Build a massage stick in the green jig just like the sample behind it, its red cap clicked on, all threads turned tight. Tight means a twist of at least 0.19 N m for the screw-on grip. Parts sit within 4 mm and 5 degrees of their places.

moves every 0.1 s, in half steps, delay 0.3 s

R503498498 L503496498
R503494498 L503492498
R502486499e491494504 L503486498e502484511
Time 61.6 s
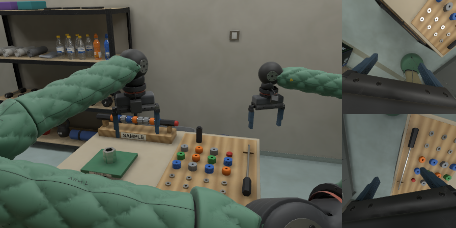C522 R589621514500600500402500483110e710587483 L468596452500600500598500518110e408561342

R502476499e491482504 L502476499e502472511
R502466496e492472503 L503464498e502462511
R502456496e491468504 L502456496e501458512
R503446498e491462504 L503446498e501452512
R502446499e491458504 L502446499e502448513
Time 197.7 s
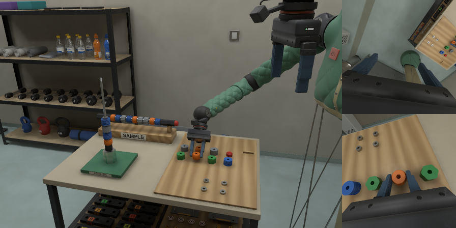C522 R523671546481571432404500527038e620618674 L557542399500600500493500600110e660507327

R428414512498508501500
R422416514498508501500
R424422515500510500500
R421420515500510500500
R425420514500508500500
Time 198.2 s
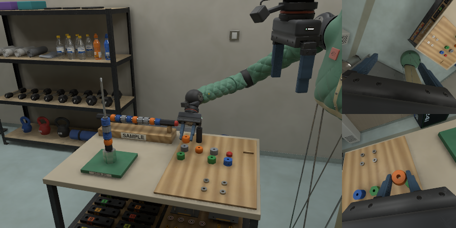C522 R509649548478571433405500532038e612612674 L557542399500600500493500600110e660507327

R425420514500508500500
R425420514501510502500
R424422515501510502500
R422418516498510501500
R425420514498508501500
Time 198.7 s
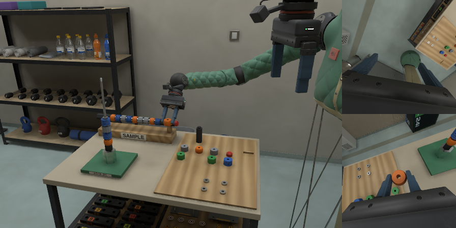C522 R488629552473571435408501539038e599606670 L557542399500600500493500600110e660507327

R424418515500510500500
R424420515500510500500
R424420515501510502500
R424418515501508502500
R425420514500508500500
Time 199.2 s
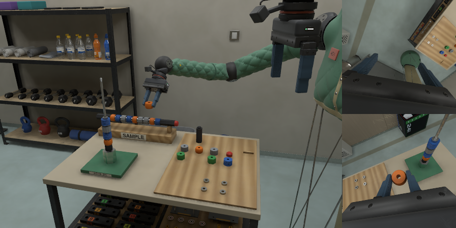C522 R467608555467571437412501547038e586599663 L557542399500600500493500600110e660507327

R424420515498510501500
R422418516499510503500
R425422514501510502500
R429424502500508500500
R436434490500506500500
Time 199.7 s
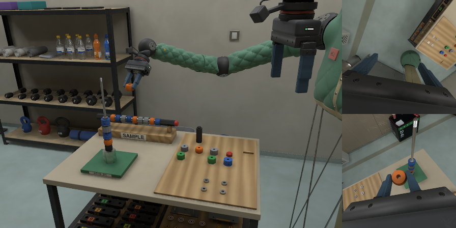C522 R446588558462571440415501553038e572588655 L557542399500600500493500600110e660507327

R448448477501504502500
R464462471
R480478477
R491486487
R497492495
